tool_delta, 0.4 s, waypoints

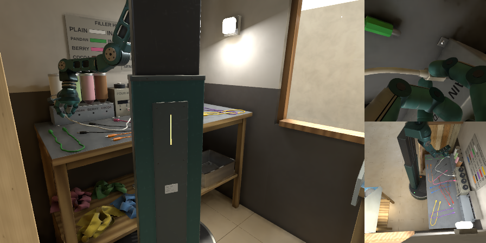R -578 238 1004, -37 88 28, -52 -45 72, 22, tips 0 29 107, 12 7 150, -13 7 150. Base. Camera 298, 0 25 97, 100 -1 0

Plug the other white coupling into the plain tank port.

R499506514505498504485t500500500i479487485m521487485 B500500500
